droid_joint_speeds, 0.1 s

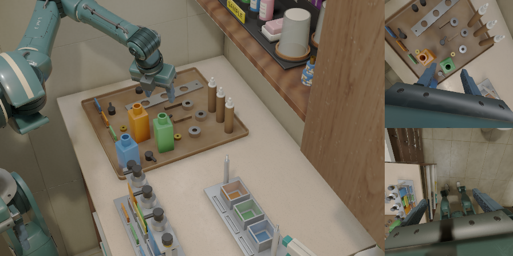R joints 119 15 -92 87 118 -97 74, 416 -9 353, 0 0 -100, 0 -100 0, 110. L joints 76 142 -80 130 83 -89 108, 87 566 200, -13 25 -96, 88 48 0, 59. Torso joints 464. Base. Camera 989 -34 1063, -58 46 -67, 63 78 -2

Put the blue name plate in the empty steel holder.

[0.00, 0.00, 0.00, 0.01, 0.00, 0.00, 0.00, 0.00, -0.10, 0.11, -0.67, -0.29, -0.36, 0.35, 0.59, 0.79, 0.001, 0.000, 0.000, 0.00]
